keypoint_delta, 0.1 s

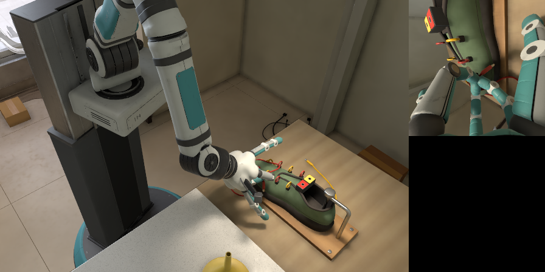R 160 742 623, 67 66 35, -71 45 54, 0, tips 0 -7 135, 101 -33 138, 6 5 136, -6 4 135, -102 -33 138. Base. Camera 825, 0 69 73, 100 0 0

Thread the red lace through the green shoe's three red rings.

R504492501492507501490508498t500505496i500500500m496497497r504498497l501500500 B500500500
